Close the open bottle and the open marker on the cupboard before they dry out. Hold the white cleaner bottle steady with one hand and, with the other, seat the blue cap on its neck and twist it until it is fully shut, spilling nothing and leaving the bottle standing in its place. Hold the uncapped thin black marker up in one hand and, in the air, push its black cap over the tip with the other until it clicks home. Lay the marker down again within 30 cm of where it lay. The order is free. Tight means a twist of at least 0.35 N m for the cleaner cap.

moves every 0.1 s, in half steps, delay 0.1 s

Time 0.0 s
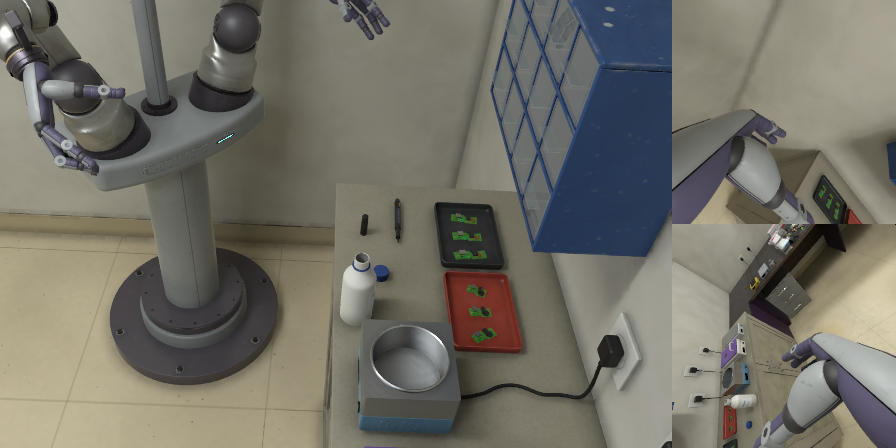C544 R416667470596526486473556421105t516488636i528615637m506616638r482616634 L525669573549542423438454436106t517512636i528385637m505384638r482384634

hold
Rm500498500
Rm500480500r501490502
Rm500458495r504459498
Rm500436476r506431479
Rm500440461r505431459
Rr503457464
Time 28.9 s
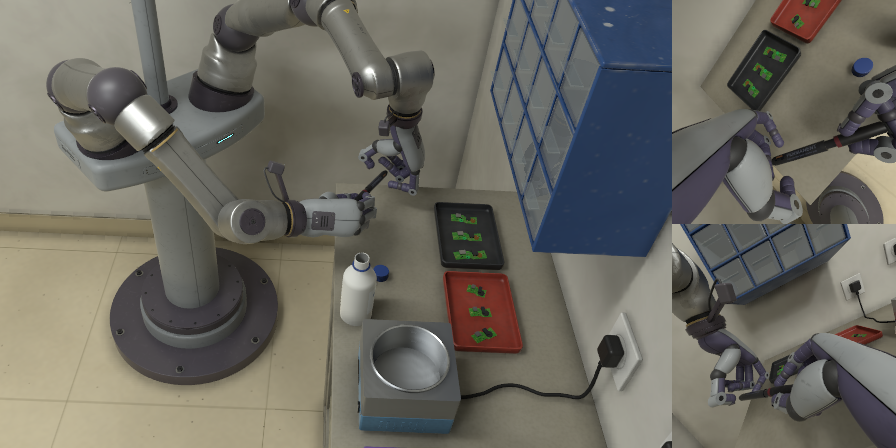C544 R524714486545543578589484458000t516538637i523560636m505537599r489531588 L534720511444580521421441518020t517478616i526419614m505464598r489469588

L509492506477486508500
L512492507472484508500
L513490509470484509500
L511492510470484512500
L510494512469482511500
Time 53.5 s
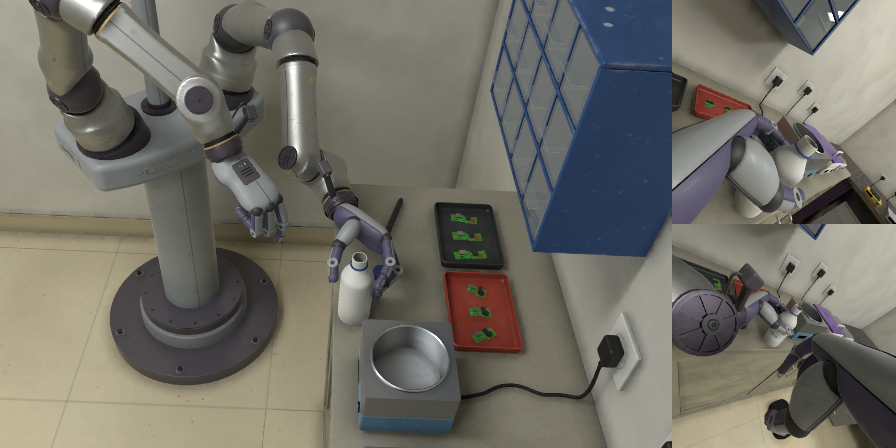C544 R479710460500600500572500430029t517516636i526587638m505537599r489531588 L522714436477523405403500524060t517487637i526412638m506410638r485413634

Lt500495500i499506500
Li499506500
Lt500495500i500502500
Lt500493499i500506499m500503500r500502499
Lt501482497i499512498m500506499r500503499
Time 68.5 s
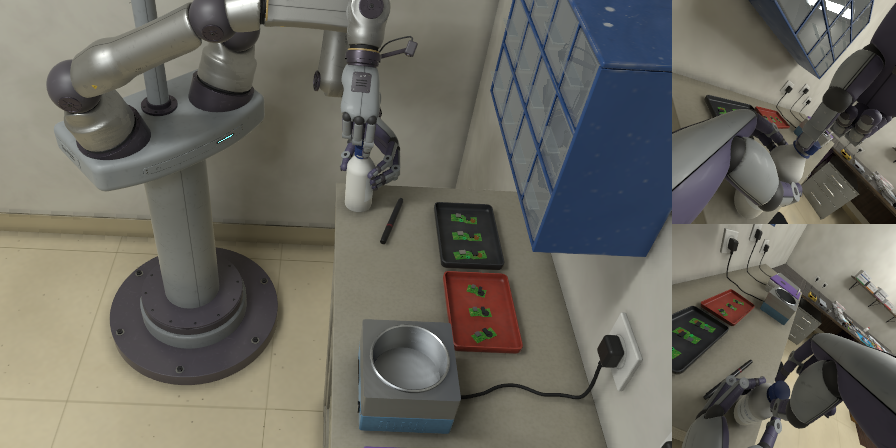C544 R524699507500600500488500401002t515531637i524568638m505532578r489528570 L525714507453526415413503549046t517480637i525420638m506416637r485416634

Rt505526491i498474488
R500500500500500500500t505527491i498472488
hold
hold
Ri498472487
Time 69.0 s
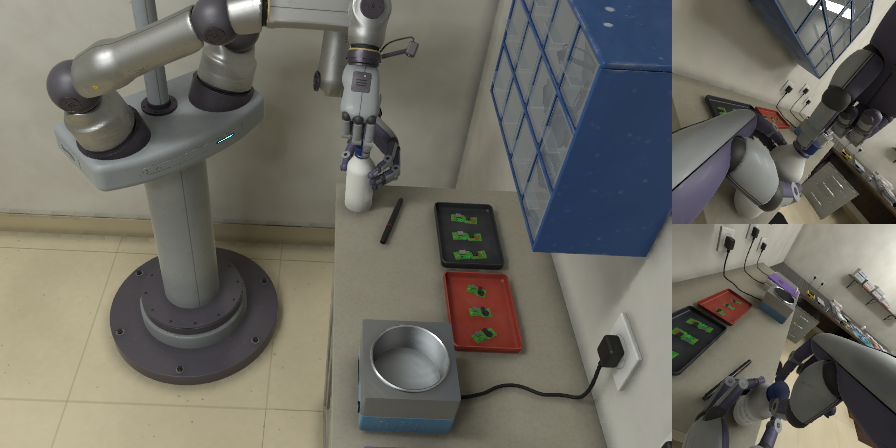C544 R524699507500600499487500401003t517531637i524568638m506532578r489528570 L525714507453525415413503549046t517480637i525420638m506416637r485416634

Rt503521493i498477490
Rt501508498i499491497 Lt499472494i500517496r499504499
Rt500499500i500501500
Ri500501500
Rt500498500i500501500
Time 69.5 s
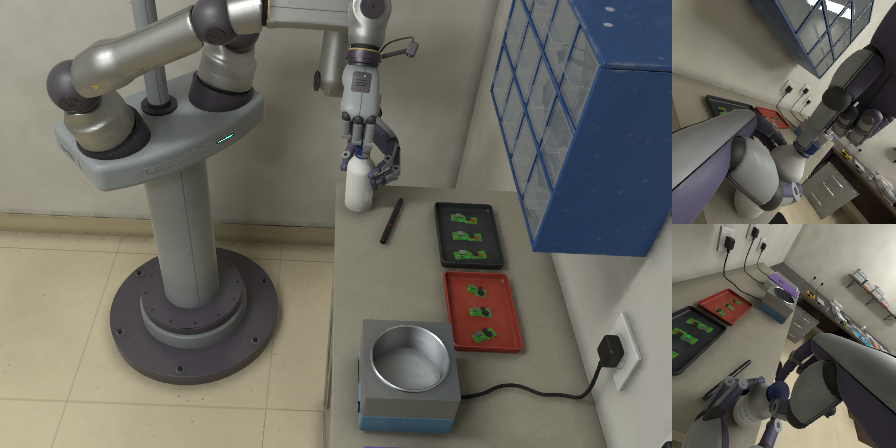C544 R524699507500600499487499401004t517530637i524570638m506532578r489528570 L525714507453525415413503549046t517480637i525420638m506416637r485417633

Rt500498500i500501500 Lt498472493i500517496r499503500
Rt500495500i500505500m500500502r500500502
Rt500493500i501509499m500502510r500501509
Rt500496500m500501513r500501510
Ri500504500m500502513r500502510
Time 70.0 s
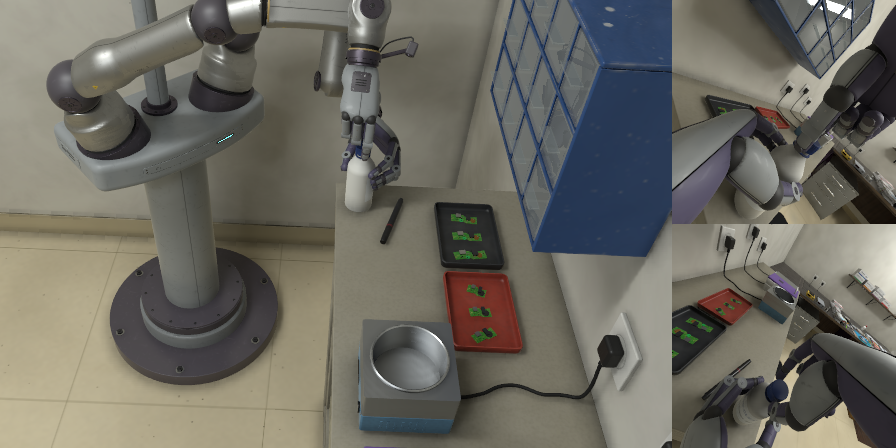C544 R524699507500600500487500401012t517525637i525576638m506532581r489528573 L525714507453525415413503549046t517480637i525420638m506416637r485416633

R502500499500498500500m500503510r500502509
R502500499501482502500i500499500m500503507r500502508
R500500500501462502500i500499500m500502505
R497500499500436500500m500501503
R500500500502416499500r500500501
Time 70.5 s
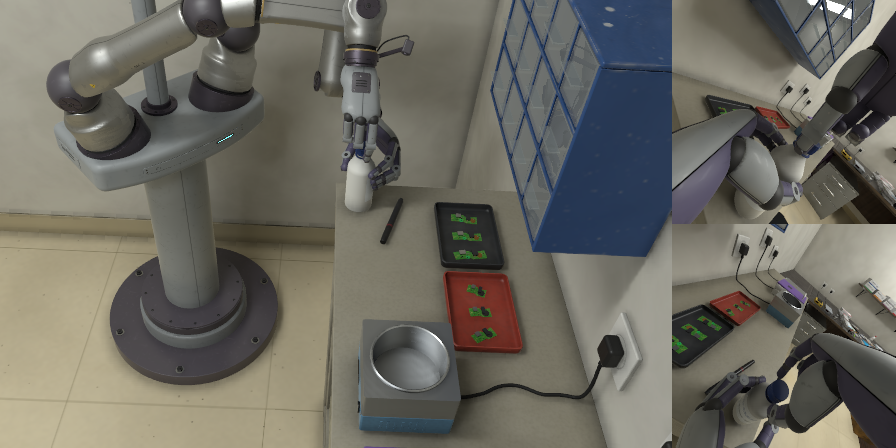C544 R524699507499600500501500400018t517523637i525579638m505536597r489531587 L525714507453525415413503549046t517480637i525420638m506416637r485416633

R500500500502408499500
R503500501502406499500
R503498501502410499500
R503498501502412499500
R503498498502420499500
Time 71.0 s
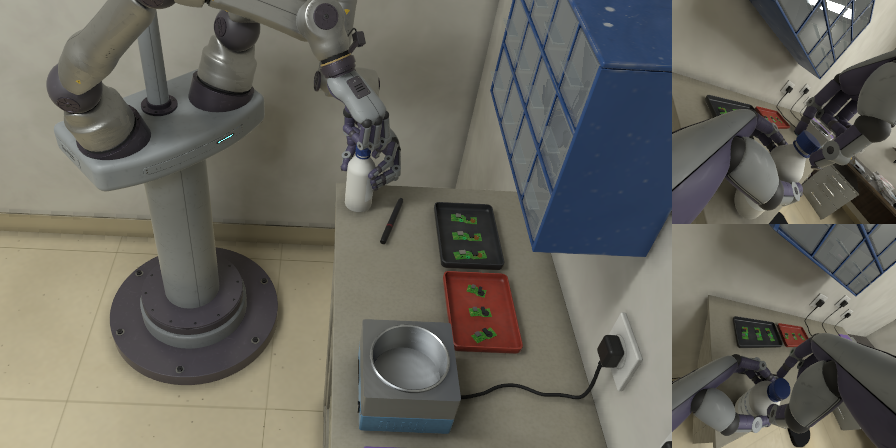C544 R524699507499600499575500434018t517523637i525579638m506536598r489531588 L525714507453525415413503549046t517480637i525420638m506416637r485416633

R502498496502428499500
R503498498502430499500
R503500498500428500500
R503502501500426500500
R502500503503428501500
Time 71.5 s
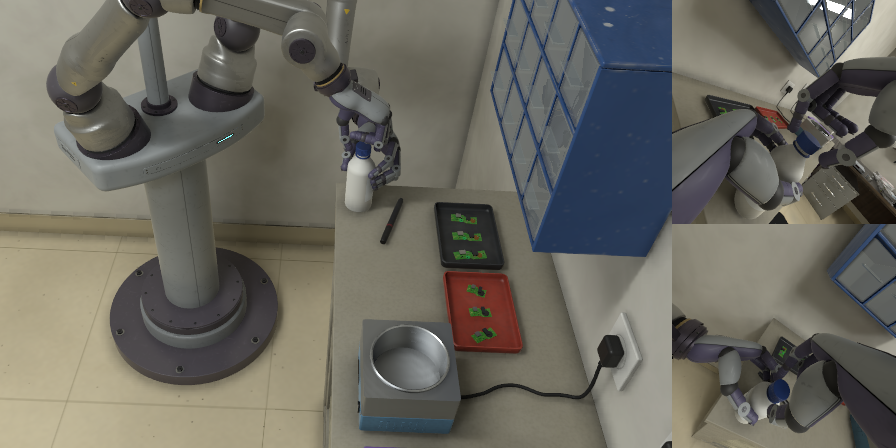C544 R525699507499600499600501498018t517523637i525579638m506536598r489531588 L525714507453526415413503549046t517480637i525420638m505416637r485416633

R502500503503436501500 Lt497472493i500517496r499503500
R503502501501440502500 Li500517496r499503500
R500502500501450502500 Li500517496r499503500
R499502498501472502500 Li500517496r499503500
Li500516496m500506499r499503500
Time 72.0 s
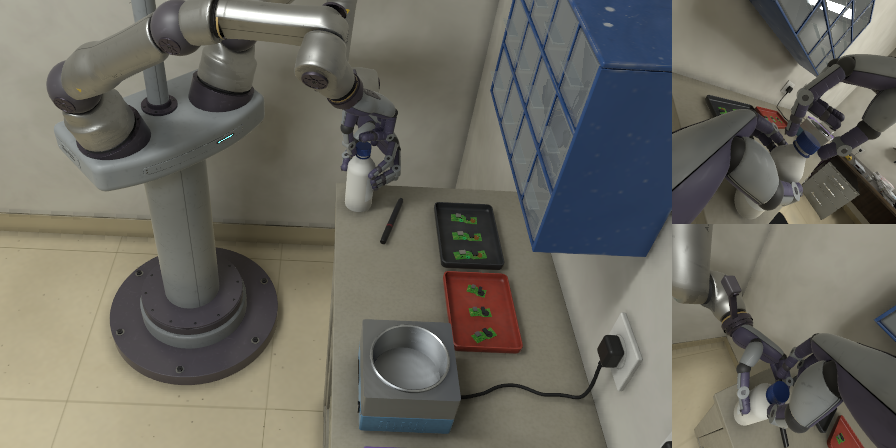C544 R525699508500600499584500554018t517523637i525579638m506536598r489531588 L525714507453526415413503549046t517480637i525420638m506416637r485416634

Li500517496r499504499
Li500517496r499504499
R500502500t500504500i500496500 Li500517496r499504499
R499504498t500505500i500495500 Li500517496r499503500
R499506498i500495500 Li500517496r499503500
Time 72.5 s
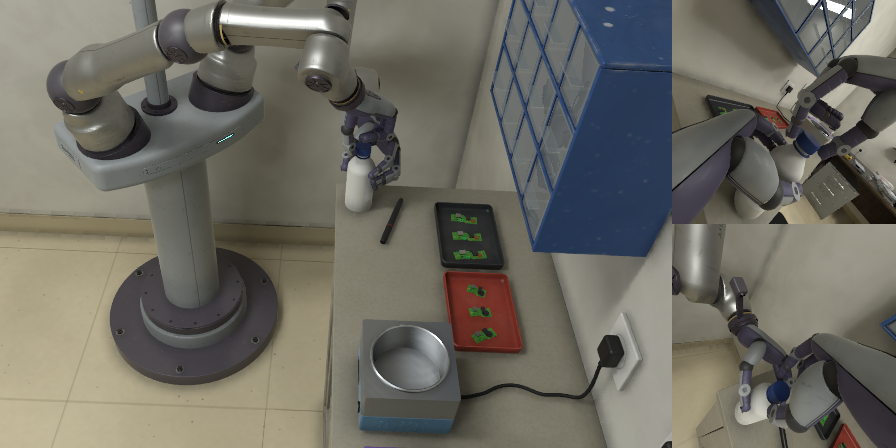C544 R525699508500600499582501557017t517524637i525578638m506536598r489531588 L525714507453526415413503549046t517480637i525420638m505416637r485417633

Rt500504500i500495500 Li500517496r499503500
R502500499500506500500t500504500i500495500 Li500517496r499503500
R499500498500524500500t500504500i500495500 Li500517496r499503500
R497500499500546500500t499500500i500499500 Li500517496r499504499
R497500499499566498500t501509498i499490497m500499498r500499498 Li500517496r499504499
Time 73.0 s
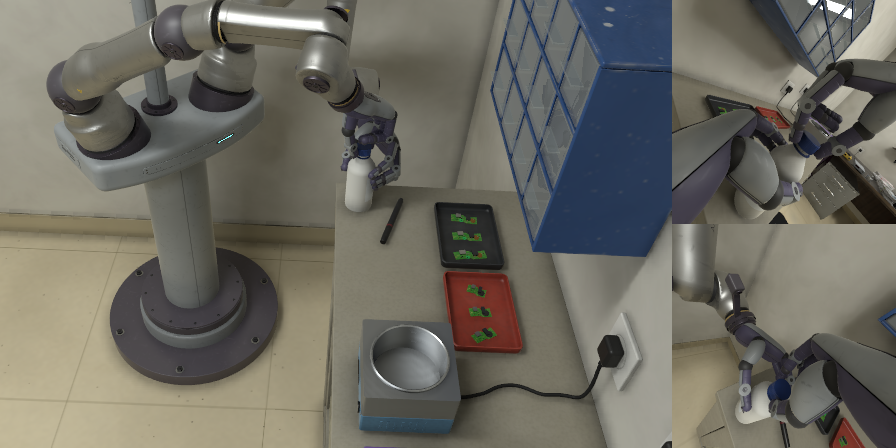C544 R525700508499600499587501550008t516529637i524571638m506536598r489531588 L525714507453525415413503549046t517480637i525420638m506416637r485416634

R499502498499578498500t502518495i498480493m500498495r500498495 Li500517496r499504499
R497500499499576498500t504526491i498472488 Li500517496r499503500
R497498499499570498500m500498495r500499495 Li500517496r499503500
R497498499497568499500t504525491i497472488m500498495r500499495 Li500517496r499503500
R498498501497568499500m500498495r500499495 Li500517496r499503500
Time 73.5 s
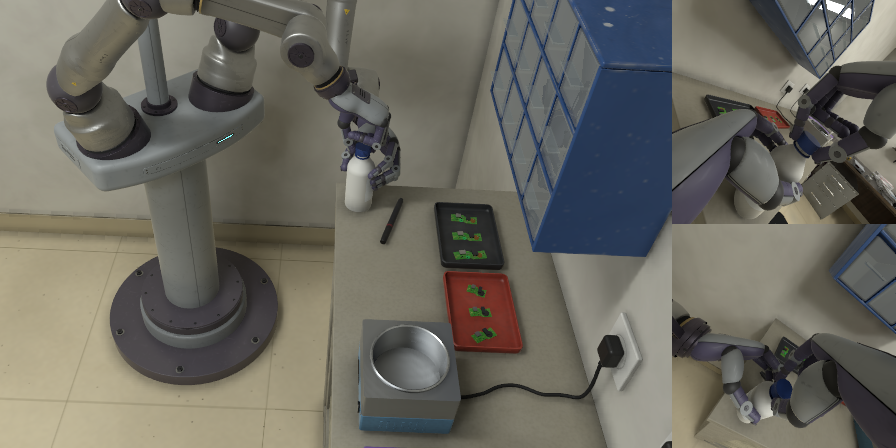C544 R524700508499600500599501487003t515533636i524570638m505534593r489529583 L525714507453525415413503549046t517480637i525420638m506416637r485416633

R500500500499570498500m500498495r500499495 Li500517496r499503500
R500500500499570498500t506524492m500499495r500499495 Li500516496r499503500
R499498498497554499500t507524492m500499495r500499495 Li500516496r499504499
R497498499498536501500m500499495r500500495 Li500516496r499504499
R497500499498534501500m500499495r500500496 Lt496472493i500516496r499503499
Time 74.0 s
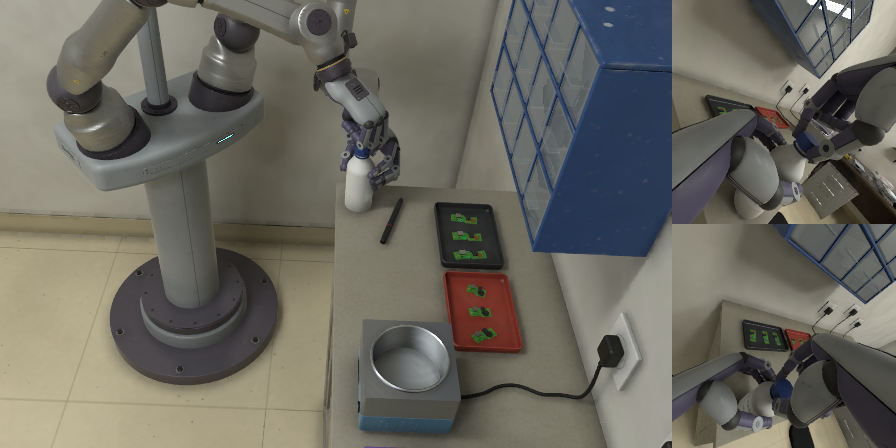C544 R524700508501600500574499433001t514533636i524570638m505532586r489527575 L525714507453526415413503549045t517480637i525420638m506416637r485416634

R497500499498542501500 Li500516497r499503500
R499500498498546501500m500500496r500500498 Li500516497r499503500
R497500499498546501500 Li500516497r499503500
R498500501499546503500 Li500516496r499503500
R497500499501548502500 Li500516496r499503500
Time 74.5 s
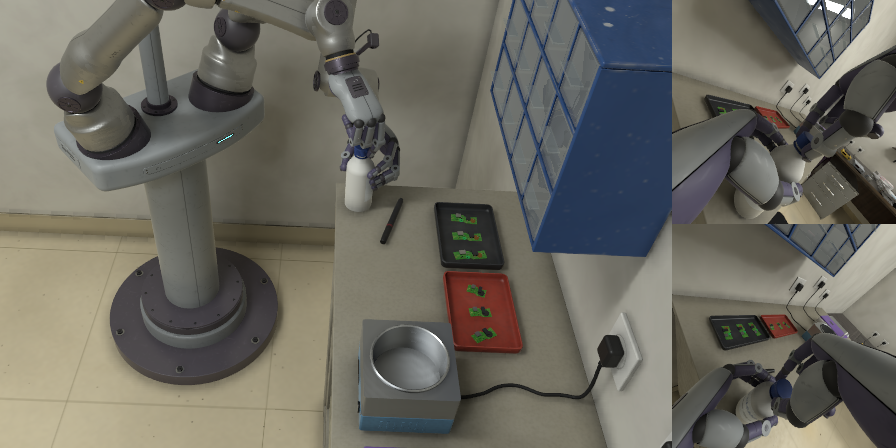C544 R524700508501600499545499411001t515533636i524570638m505531580r489527571 L525714507453526415413503549045t517480637i525420638m505417637r485416633

R497500499500546500500 Lt497472493i500516496r499503500
R497500502498544501500 Li500516496r499503500
R498500501499534503500 Li500516496r499503499
R498500501499522503500 Li500515497r499503499
R497500499501518502500 Li500515497r499503499
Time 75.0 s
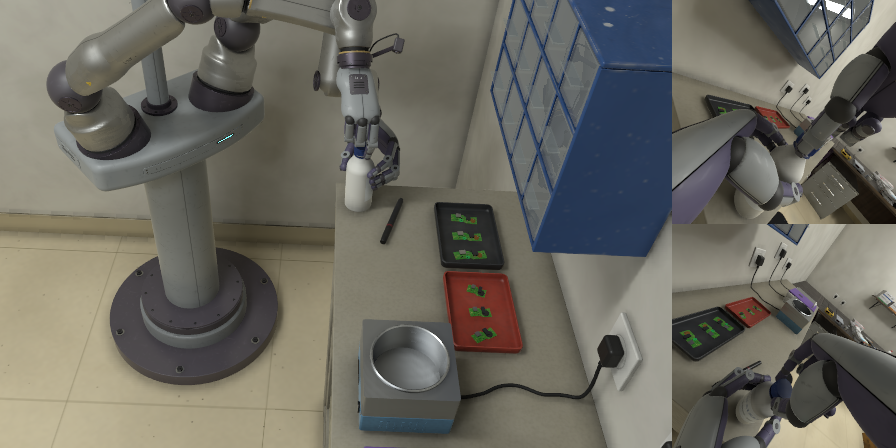C544 R524700508501600499508499400001t516533636i524570638m505531579r489527570 L525714507453526415413503549045t517480637i525420638m506417637r485417634

R497500499500516500500 Li500515497r499503500
R497500499498516501500 Li500516496r499503500
R497500502499516503500 Li500516496r499503500
Li500516496r499503500
Li500515497m500505499r499503500
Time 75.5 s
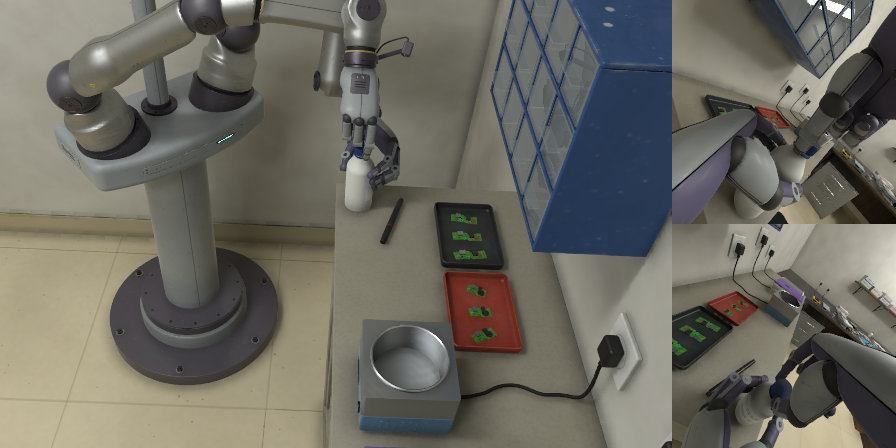C544 R524700508501600499492499400001t516533636i524570638m506531579r489527570 L525714507453525415413503549045t517480637i525420638m506417637r485417633

Li500515497r499503500
Li500515497r499503500
R500500500500500500500 Li500516497r499503500
Rt506524492m500501499 Li500516497r499503499
Li500516496r499504499
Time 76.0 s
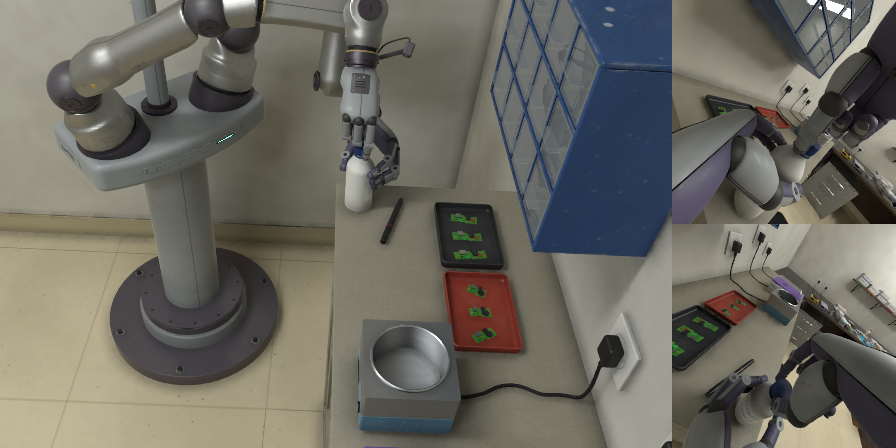C544 R524700508501600499492499400001t516533636i524570638m505531579r489527570 L525714507453526415413503549045t517480637i525420638m506417638r485416634

Li500516496r499503499
R500500500500500500500 Li500516496r499503500
Li500516496r499503500
Li500516496r499503500
Li500516496r499503500
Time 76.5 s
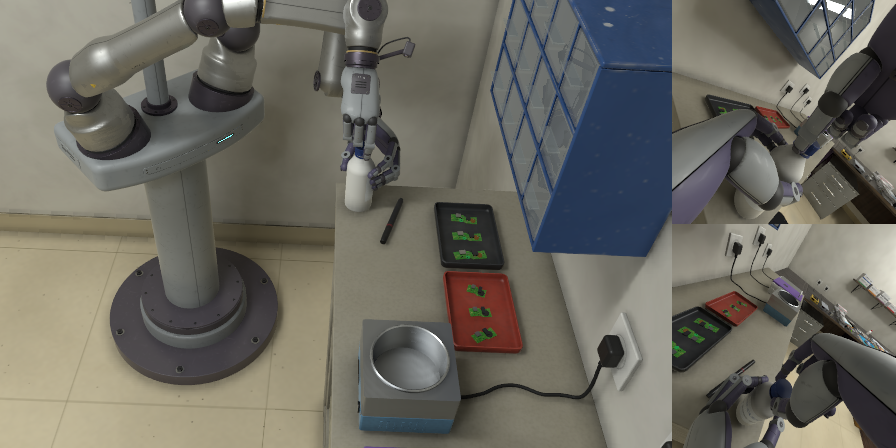C544 R524700508501600498492499400002t516533636i524570638m505532579r489527570 L525714507453525415413503549045t517480637i525420638m506417638r485416634

Rt506523492 Li500516496r499503500
Rt503512497i499486496 Li500516496r499503500
Rt500499500i500501500 Li500516496r499503499
Li500516496r499504499
Rt500498500i500501500 Li500516497r499503499
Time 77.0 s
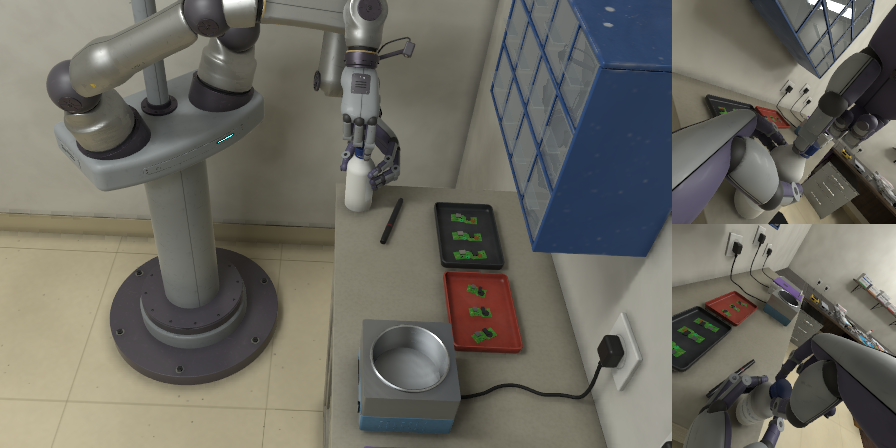C544 R524700508501600499492499400003t516532636i524571638m506532579r489527570 L525714507453525415413503549045t517480637i525420638m505417638r485416634

Rt500498500i500501500 Li500516497r499503500
Rt500497500i500502500 Li500516496r499503500
Rt500493500i500507499m500501508r500501508 Li500516496r499503500
Ri501507499m500502510r500501510 Li500516496r499503500
Ri501504499m500502510r500501512 Lt496472493i500516496r499503500
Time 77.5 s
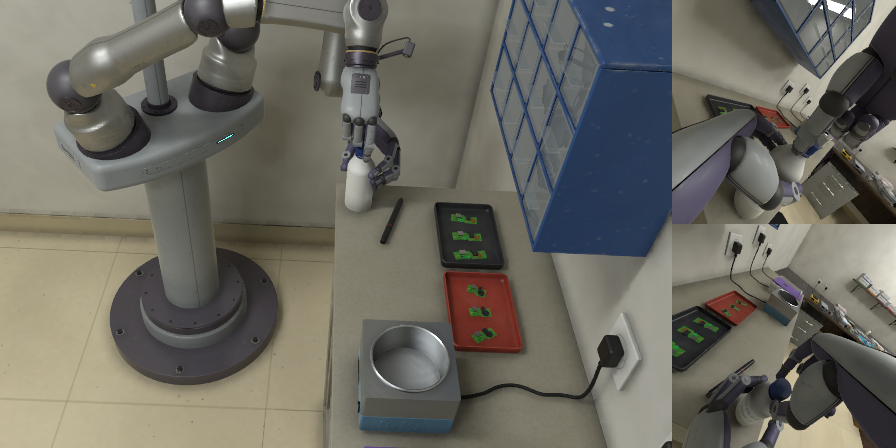C544 R524700508501600499492499400009t516528636i525575638m506532580r489527572 L525714507453525415413503549045t517480637i525420638m505417638r485416634

Rt501498500m500503510r500502510 Li500516496r499503500
R500500500501488502500i500499500m500502509r500502508 Li500516496r499504499
R497498499501470502500m500502508 Li500516496r499504499
R496498498501446502500 Li500516496r499503499
R499500498501424502500 Li500516496r499503500
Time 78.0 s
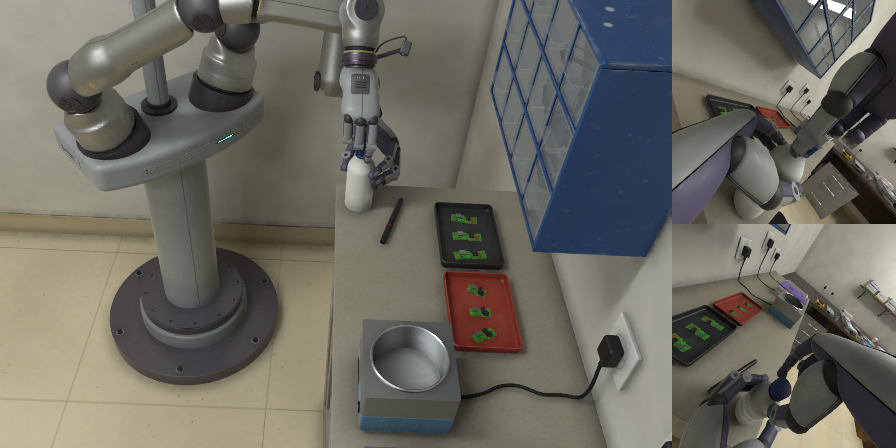C544 R524700508500600499502499400017t517523636i525579638m505536596r489530587 L525714507453525415413502549045t517480637i525420638m505417638r485416633

R499500498500412500500 Li500516496r499503500
R500500500500408500500 Li500516496r499503500
R500500500500410500500 Li500516497r499503500
R502500499502414499500 Li500517496r499503500
R502498496502418499500 Li500517496r499503500
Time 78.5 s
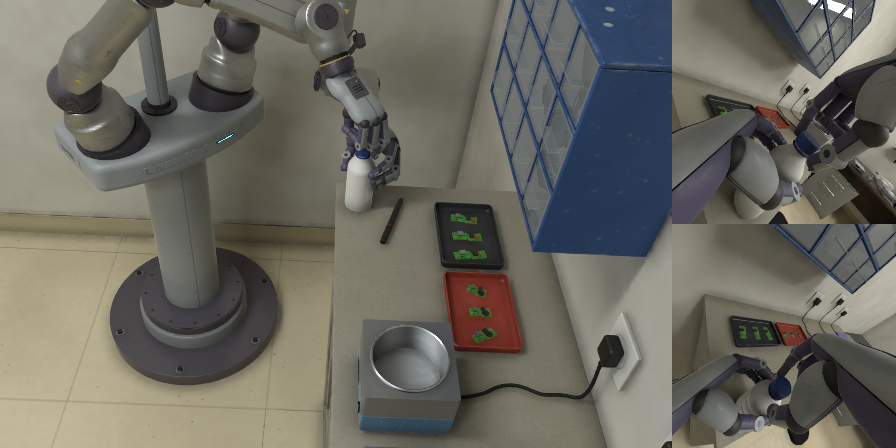C544 R524700508499600498573499431018t517523636i525579638m505536598r489530588 L525714507453525415413502549045t517480637i525420638m506417638r485416634

R504498495500426500500 Li500517496r499504499
R502498496500432500500 Li500517496r499504499
R502500496501434502500 Li500517496r499504499
R503502498501432502500 Li500517496r498503500
R503502501501430502500 Li500517496r498503500
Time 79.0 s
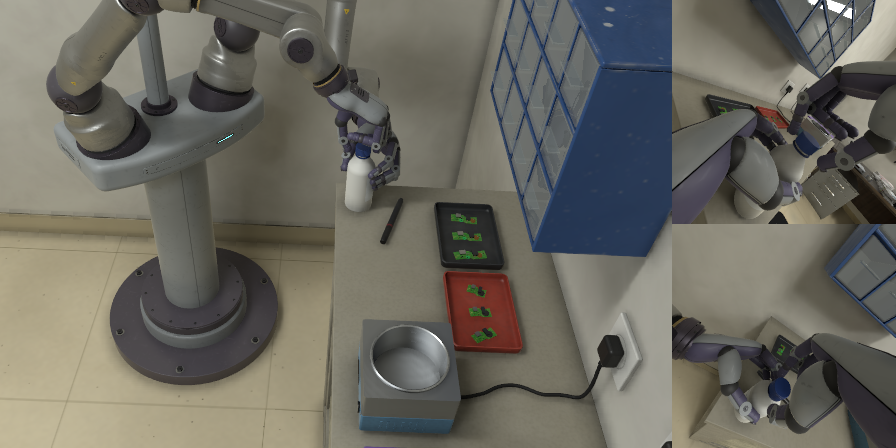C544 R524700507500600498600500494018t517523636i525579638m506536598r489530588 L525714507453526415413502549045t517479637i525419638m505417638r485416633

R503500501500430500500 Li500517496r498503500
R503500501500434500500 Li500517496r498503500
R501502502501442502500 Li500517496r498503500
R500504500502464503500 Li500517496r498503500
Li500517496r498504499
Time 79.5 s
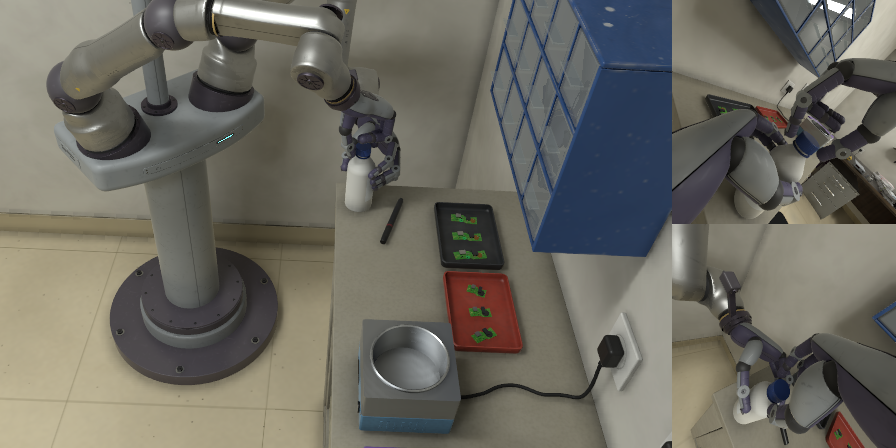C544 R525700508502600498585500552018t517523636i525579638m506536598r489530588 L525714507453526415413502549045t517479637i525419638m506417638r485416634

Li500517496r498504499
Li500517496r498504499
Li500517496m500506498r498503500
Ri500501500 Li500516496r498503500
R500500500t500504500i500497500 Li500516496r498503500
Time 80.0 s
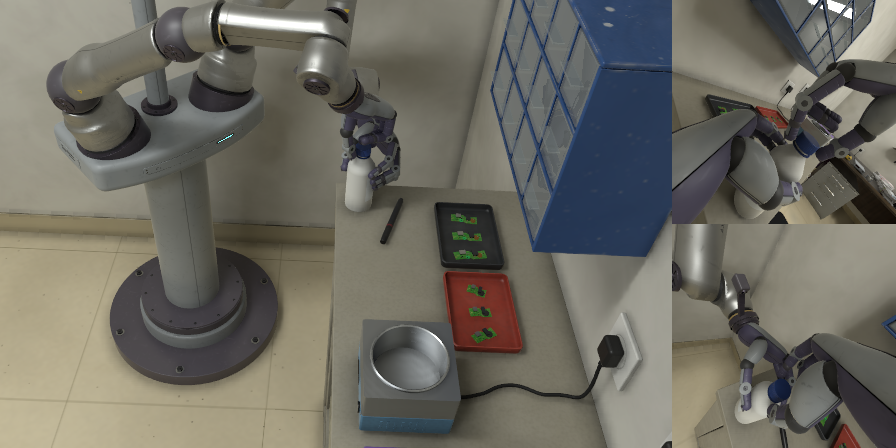C544 R525700508501600499582500557018t517523636i525579638m506536598r489530588 L525714507453525415413502549045t517479637i525419638m505417638r485416633

Li500516497r498503500
Li500516497r498503500
Rt500503500i500497500 Li500516497r498503500
Rt500503500i500497500 Li500517497r498504499
Li500517496r498504499
